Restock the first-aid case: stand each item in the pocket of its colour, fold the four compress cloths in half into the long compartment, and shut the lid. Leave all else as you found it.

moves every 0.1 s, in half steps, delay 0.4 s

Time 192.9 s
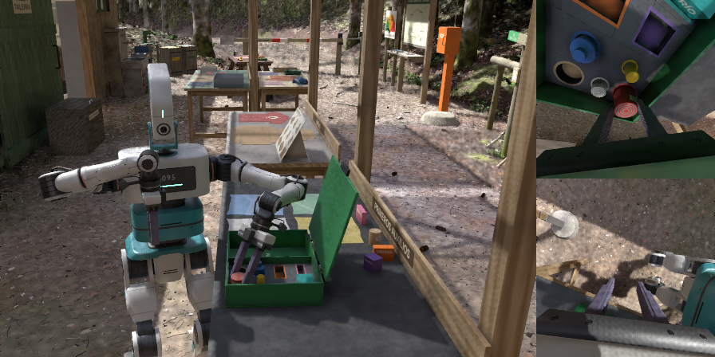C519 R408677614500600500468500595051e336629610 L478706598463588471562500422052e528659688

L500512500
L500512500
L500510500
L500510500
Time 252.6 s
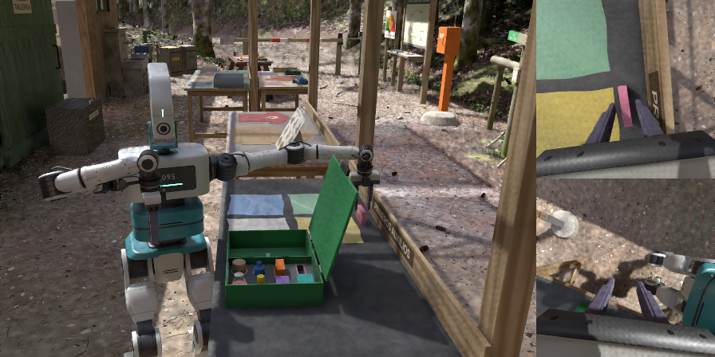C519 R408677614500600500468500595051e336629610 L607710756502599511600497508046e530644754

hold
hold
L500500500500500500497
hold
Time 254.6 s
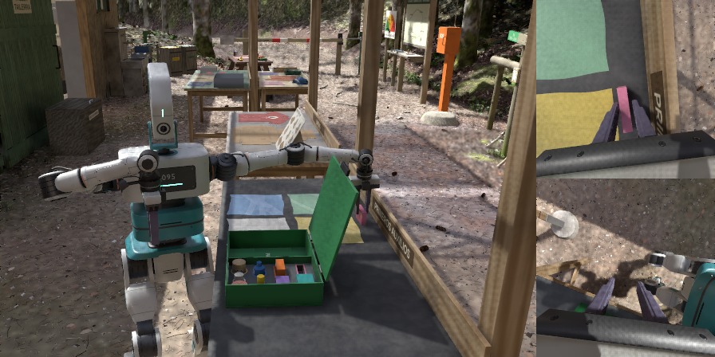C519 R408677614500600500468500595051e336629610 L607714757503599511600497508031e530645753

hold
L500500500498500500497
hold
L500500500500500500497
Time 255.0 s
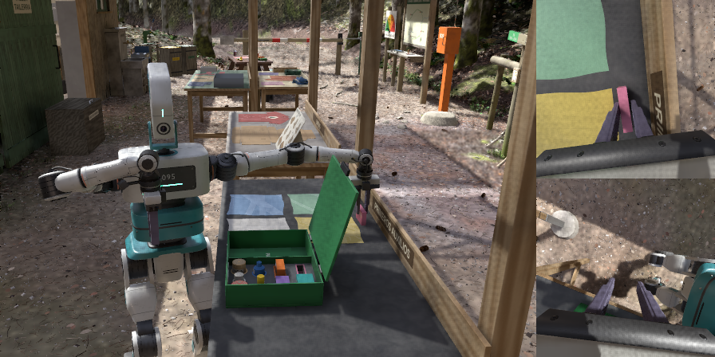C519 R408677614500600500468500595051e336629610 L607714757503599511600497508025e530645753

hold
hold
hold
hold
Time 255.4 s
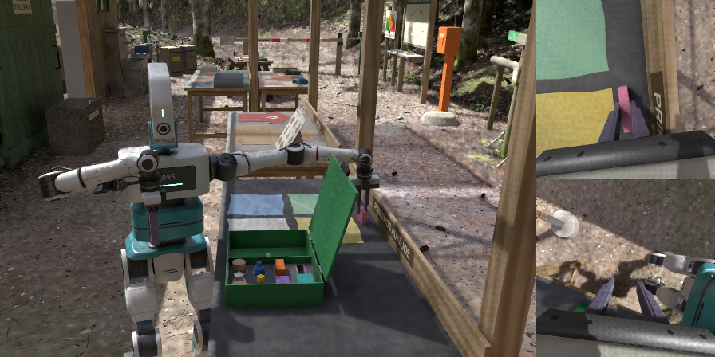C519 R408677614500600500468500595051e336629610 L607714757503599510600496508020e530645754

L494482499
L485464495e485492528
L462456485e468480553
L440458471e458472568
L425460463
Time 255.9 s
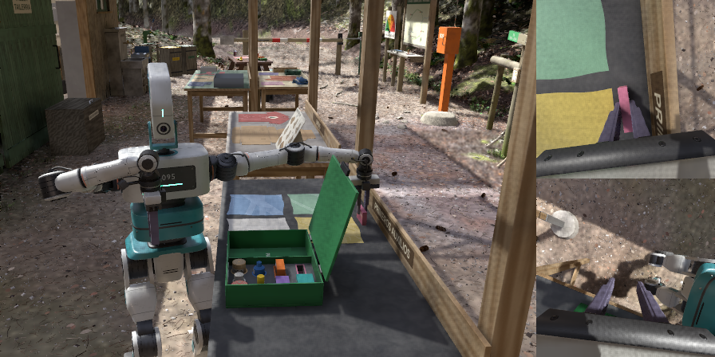C519 R408677614500600500468500595051e336629610 L607714756502599511600497508019e530645754

L422464458
L420466458
L420466458
L418468457
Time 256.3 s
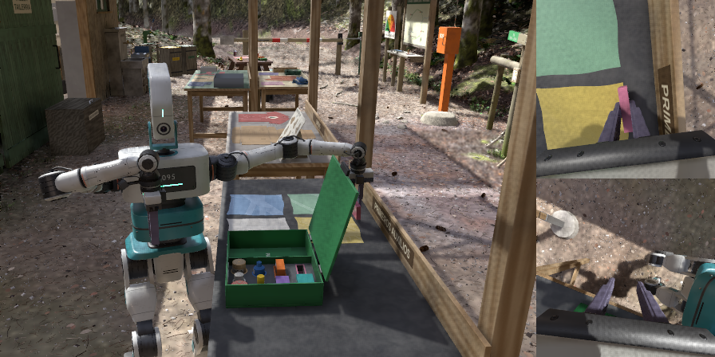C519 R408677614500600500468500595051e336629610 L597704752503599511600496508019e524641764

L416474457497502504500e469494529
L416482459495502503500e469500529
L413486461493502503500e467500529
L411488460493502503500
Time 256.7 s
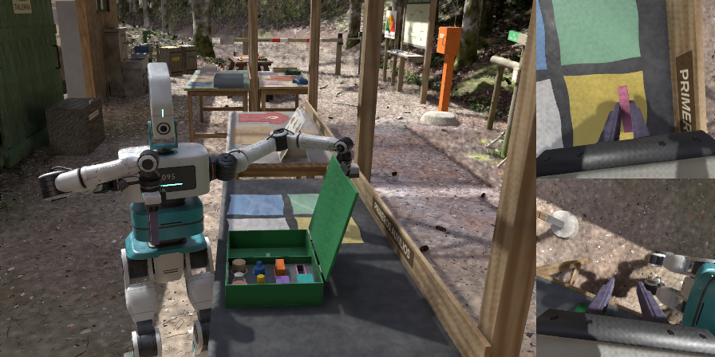C519 R408677614500600500468500595051e336629610 L580697743504599511600495508019e515635775

L412490458493502505500
L412490458493502505500
L411488460491502503500e475504518
L412488458491502503500e479506515
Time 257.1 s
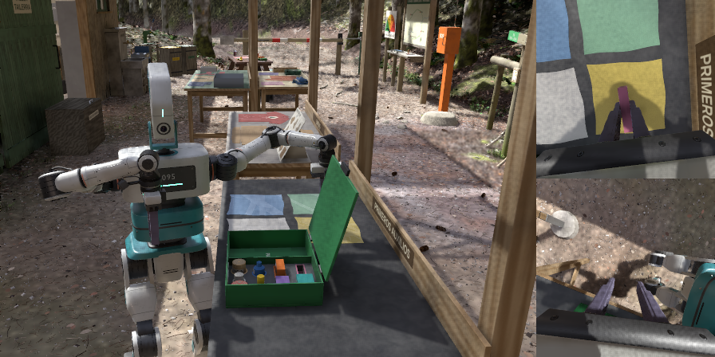C519 R408677614500600500468500595051e336629610 L561693735503600508600496507019e507634781

L414490455493502505500e491504507
L427494443e516502491
L444494427495500503500
L462498414
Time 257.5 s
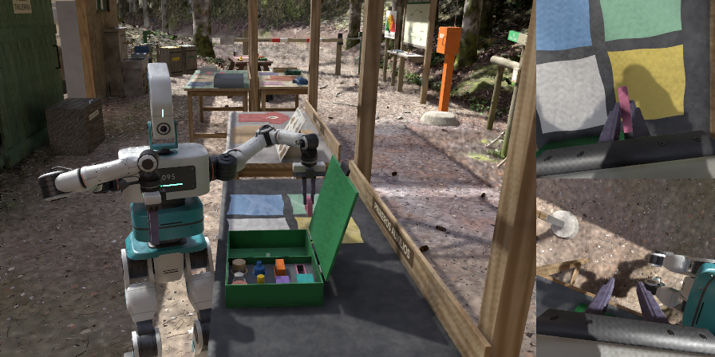C519 R408677614500600500468500595051e336629610 L542691726502600503600497505019e501634786

L478500407
L484502404
L484502406
L484502406
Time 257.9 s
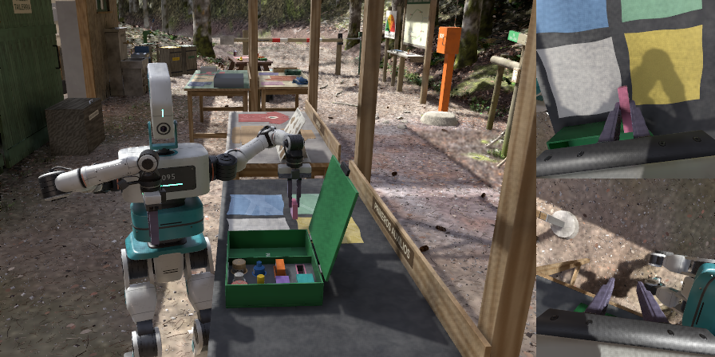C519 R408677614500600500468500595051e336629610 L527689713501600500600499505019e503634784

L484500406
L484500406
L486502406
L489504409
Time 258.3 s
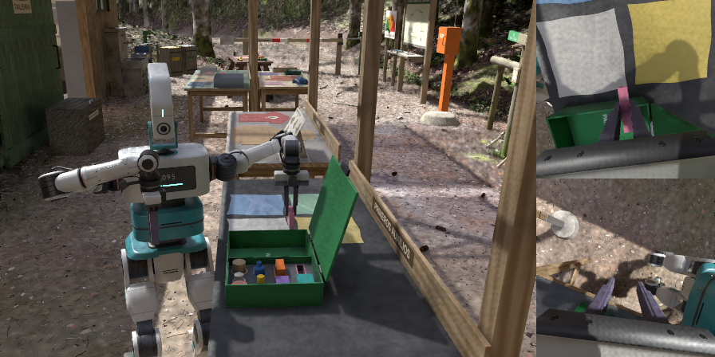C519 R408677614500600500468500595051e336629610 L523690692500600501600500505019e520635768

L495504412500502500500e520548384
L504504417504502499500e511520402
L513506423504500499500e502502415
L519508426504500499500e498496427
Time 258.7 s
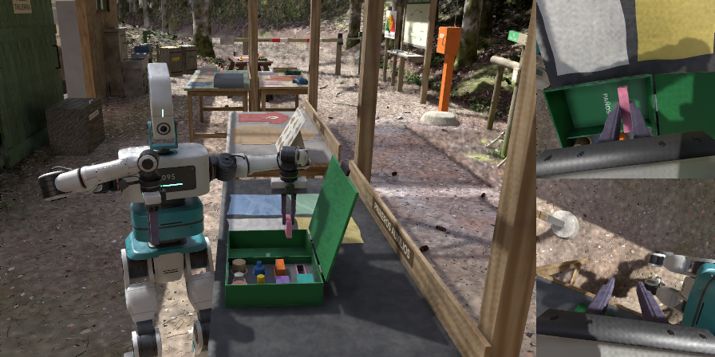C519 R408677614500600500468500595051e336629610 L520690671500600500600500505019e534648743

L521510426506500501500e495490426
L521510424506500501500e491486425
L521510426504500499500e488484431
L522514431504500499500e487480437
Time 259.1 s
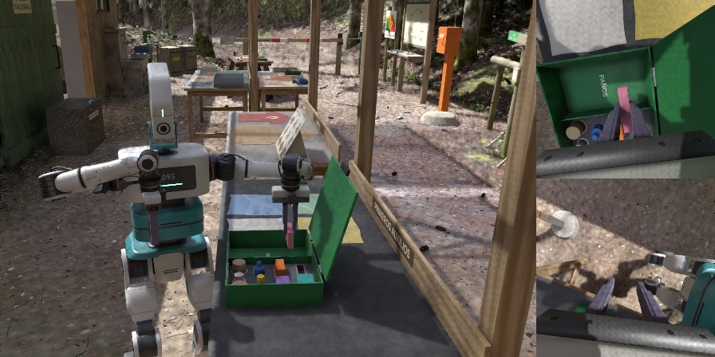C519 R408677614500600500468500595051e336629610 L521691654500600504600500505019e536654720

Re500500500 L521520437504502499500e483478444
L518530456e489486470
L514538480498500500500e497494495
L511544496e504504511
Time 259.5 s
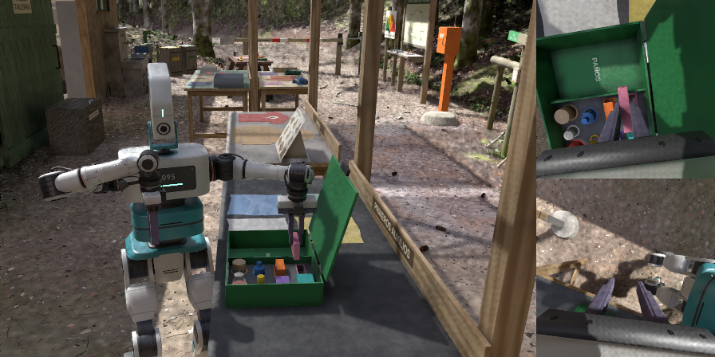C519 R408677614500600500468500595051e336629610 L526693637500600509600500505019e534651704

L508542499
L504526501
hold
hold
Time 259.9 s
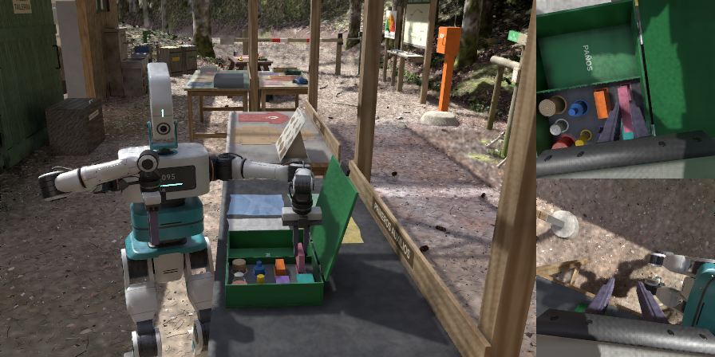C519 R408677614500600500468500595051e336629610 L529700630500599511600499505019e532648695

hold
L500500500
L502504500
L504508501
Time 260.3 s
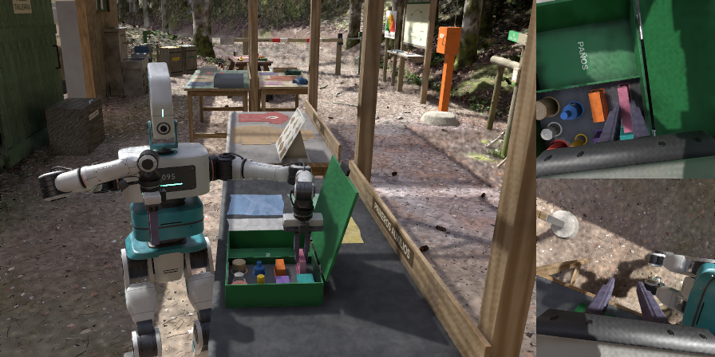C519 R408677614500600500468500595051e336629610 L530705630500599510600500505019e532650697

L504512501
L502512500
L500510500
L498510500
L500510500
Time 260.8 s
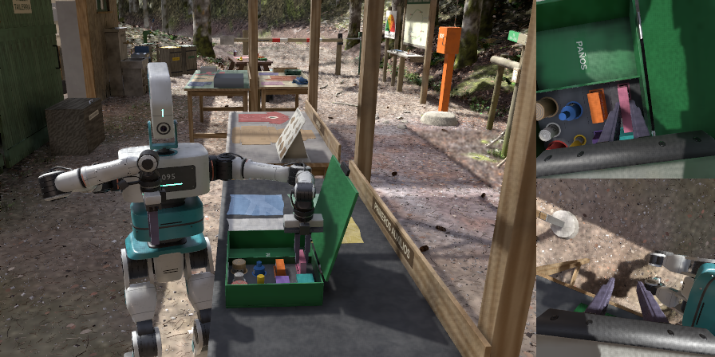C519 R408677614500600500468500595051e336629610 L530706630500599510600500505019e532650697

L500510500
L500510500
L500510500
L500510500
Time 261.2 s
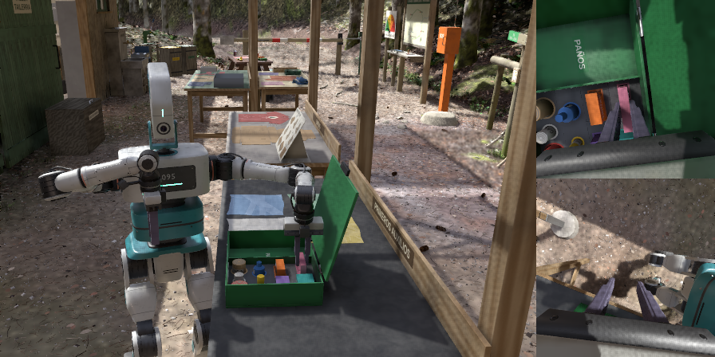C519 R408677614500600500468500595051e336629610 L530708630500599510600500505019e532651697

L500510500
L500510500
L500510500
hold
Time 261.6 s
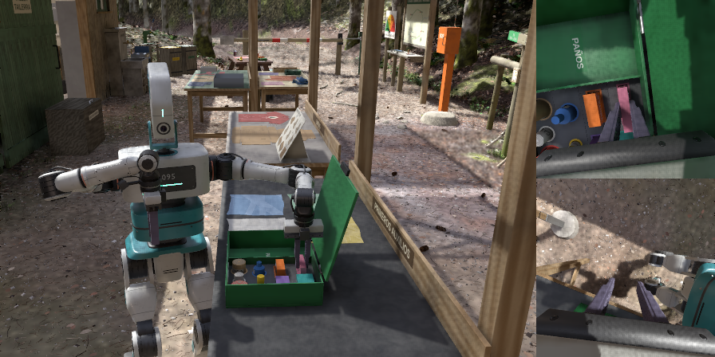C519 R408677614500600500468500595051e336629610 L531711630500599510600500505019e532652697

L500500500
hold
hold
hold
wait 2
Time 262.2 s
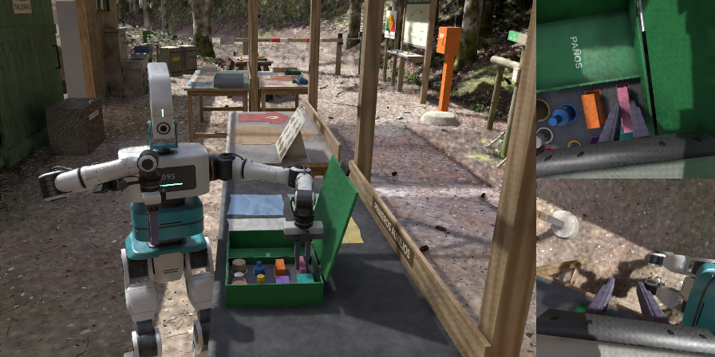C519 R408677614500600500468500595051e336629610 L531712630500599510600500504019e532652697

L500500500500500500509
hold
hold
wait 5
R517508509500496498500e510490502 L500476500
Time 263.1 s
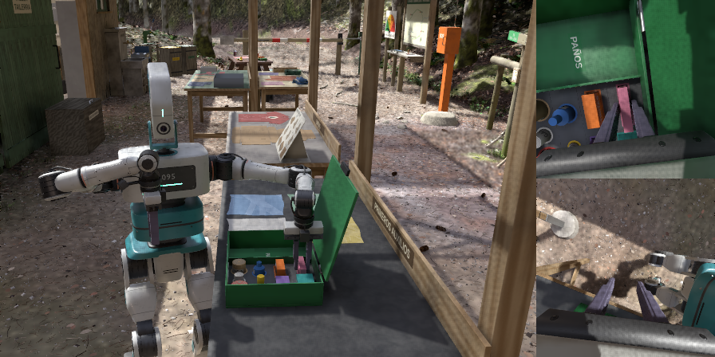C519 R408677614500600500468500595051e336629610 L531712630500599510600500505028e532652698

R533514518502490498497e522482504 L498452500
R539516521502488498500e530490501 L498444502
R541516519501488496500 L495448507500502502500
R541516519501488496500 L481456517498510502500
R539516521503490496500 L467468529496522501504
R539516521503490496500 L454480541495530503500
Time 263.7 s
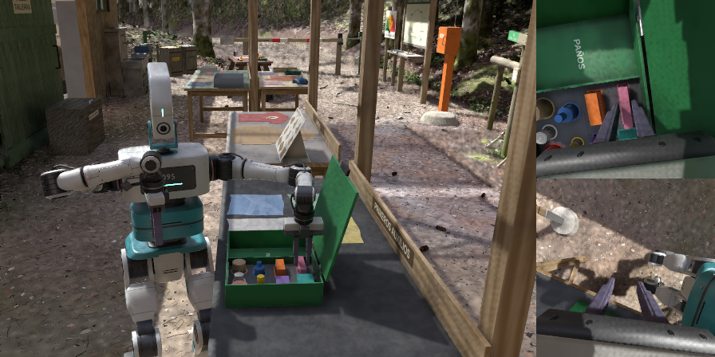C519 R412679616500600500465500594051e338627610 L530707630500599510600500505028e532651697

R539516519501488496500 L443490547493532505507
R539516519501488496500 L441496551493534505500
R539516521503488496500 L441496551493534505503
R539518519503490496500 L439496550493534505500
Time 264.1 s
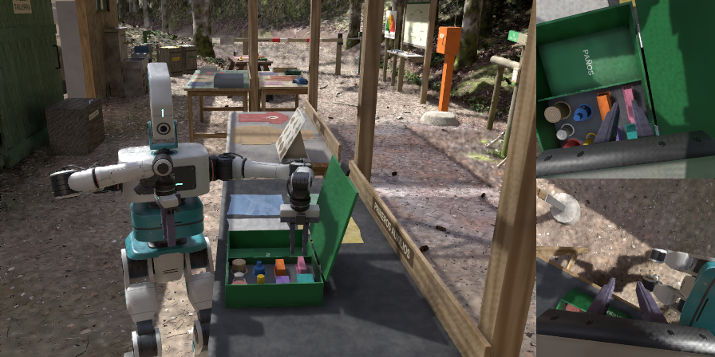C519 R421682620502600502457499590048e346628610 L526697633500600508600500496028e533648701

R539518519501490496500 L439496550493534505503
R539516521500488498500 L441496551495534505500
R539516521500488498500 L439496550495536505503
R539516519501488496500 L439496550493536505500
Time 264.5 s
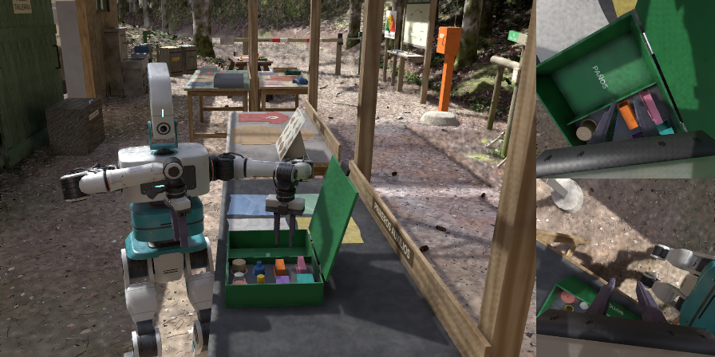C519 R429686625504600504449499586048e353630610 L514696644499600502596502471038e536649712

R539516519503490496497 L439496550493534505500
R539516521503490496500 L439496550493534505500
R537516519501490496500 L444496545495532505500
R522510512500492498500 L467496529497520504500
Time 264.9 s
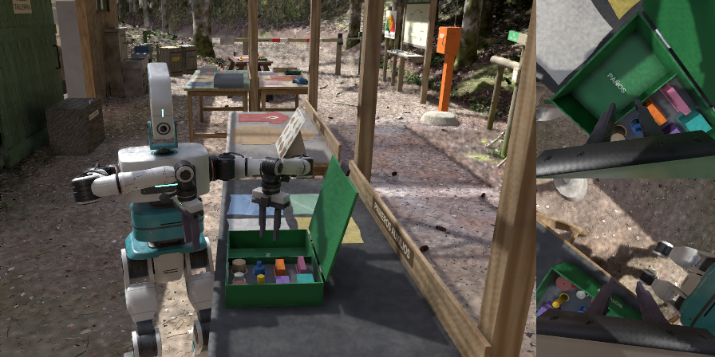C519 R438690629506600505441499581048e362632610 L501695655497600498584502446044e537649721

L488498508500506502503
L498500500
hold
hold
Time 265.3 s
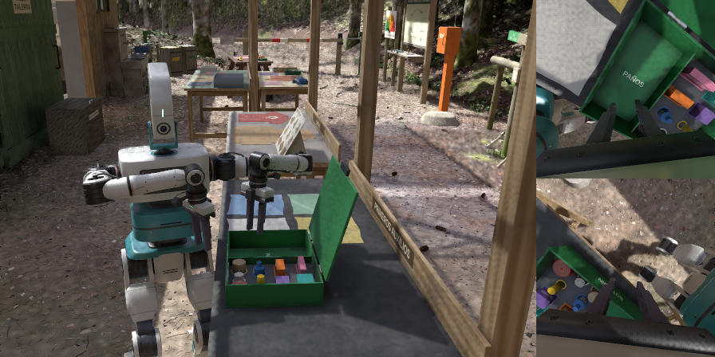C519 R447693633507600507435500576047e369634612 L488694666493600493568500427044e536648728

hold
hold
B500500502
B500500509
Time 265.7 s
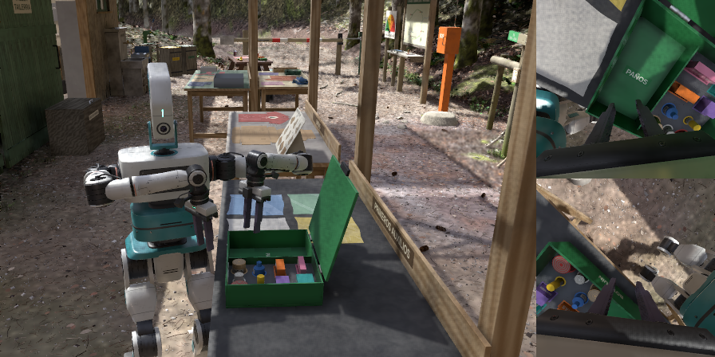C519 R448694634508599507434500575045e370635612 L486693667492599493566500425047e536648728

B500500520
R502500500 B500500530
B500500540
L502500502 B500500548
B500500556
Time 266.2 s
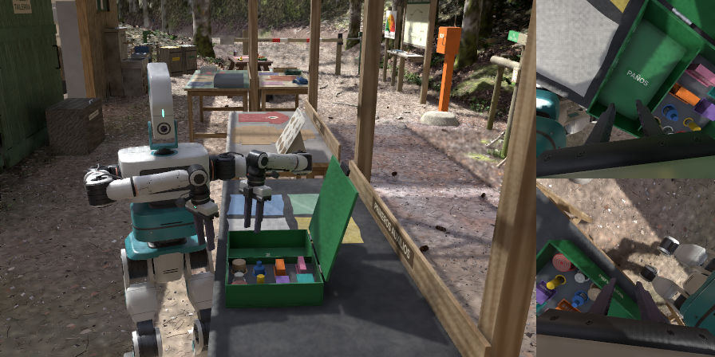C519 R449694634508599507433500574045e371635612 L487693669492599493567500426047e536648730

B500500563
R502500502 B500500569
B500500574
B500500577
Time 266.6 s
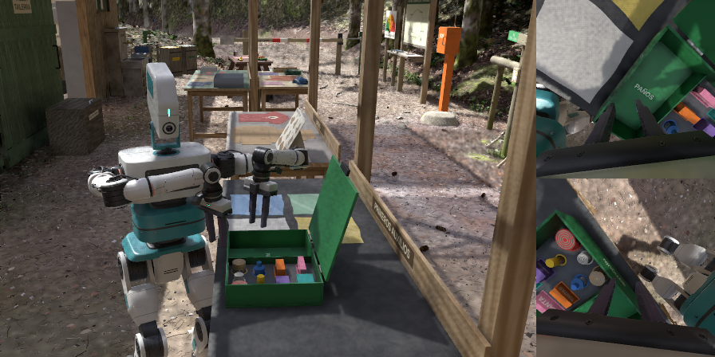C519 R459694642506599508424500564045e383635610 L493693681493599492577500436047e534648746

B500500578
B500500579
B500500578
B500500576
